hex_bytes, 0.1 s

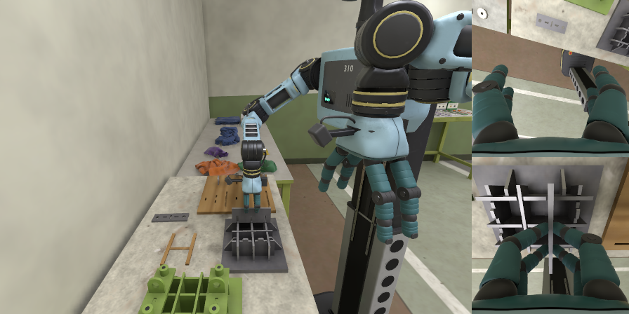R 41 465 721, -2 100 1, 1 -1 100, 0, tips 18 -7 130, 19 8 131, -19 8 131, -19 -7 130. L 179 191 305, 0 100 0, -23 0 97, 112, tips 19 66 131, 19 -66 131, -19 -66 131, -19 66 131. Base. Camera 583, -1 35 94, 100 3 0

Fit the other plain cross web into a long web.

80080181B800800800FFF800800800800800800800800800800800800800800800800800800000800800800800800800800800800800800800800800800
